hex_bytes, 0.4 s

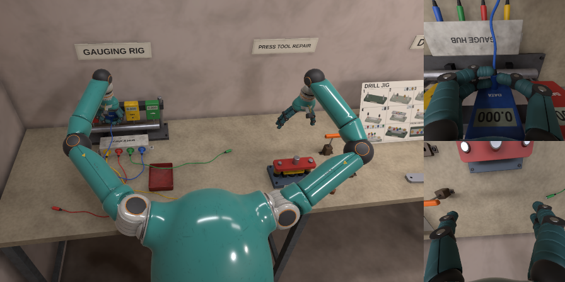R 396 857 997, -3 100 9, -99 -2 -13, 126, tips 0 -75 146, 12 74 147, -12 74 147. L -391 949 1055, -1 100 0, -100 -1 -8, 4, tips 0 12 129, 12 -9 130, -12 -10 131. Base. Camera 1923, 4 70 71, 100 -5 0

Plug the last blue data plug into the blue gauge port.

800800800800800800000800800800800800800800800800820803800800800800FAB80090B89C8006F4875800700871800800800
